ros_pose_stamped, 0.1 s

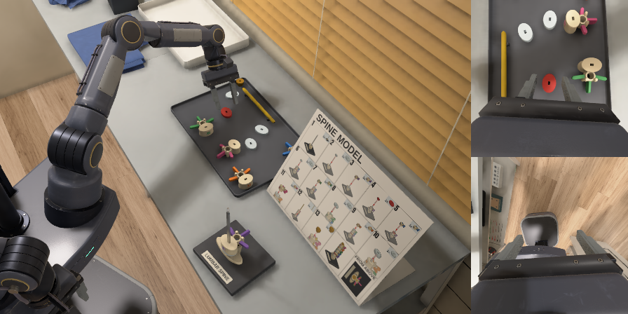R 369 -151 1043, 0 0 -100, 0 -100 0, 110. L 192 708 833, 42 -27 -87, -54 -84 0, 51. Base. Camera 866 -298 1981, -35 55 -76, 85 53 -1
right_pose: {position: {x: 0.3692, y: -0.1507, z: 1.0427}, orientation: {x: 1.000, y: 0.000, z: -0.001, w: 0.001}}
right_gripper: {position: 0.1100}
left_pose: {position: {x: 0.1921, y: 0.7078, z: 0.8329}, orientation: {x: 0.927, y: -0.271, z: 0.248, w: 0.073}}
left_gripper: {position: 0.0507}
base: {forward: 0.0000, left: 0.0000, turn_left: 0.000}

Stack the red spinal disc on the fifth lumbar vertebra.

right_pose: {position: {x: 0.3690, y: -0.1507, z: 1.0428}, orientation: {x: 1.000, y: 0.000, z: 0.000, w: 0.000}}
left_pose: {position: {x: 0.1920, y: 0.7079, z: 0.8311}, orientation: {x: 0.927, y: -0.271, z: 0.248, w: 0.073}}
base: {forward: 0.0000, left: 0.0001, turn_left: 0.000}
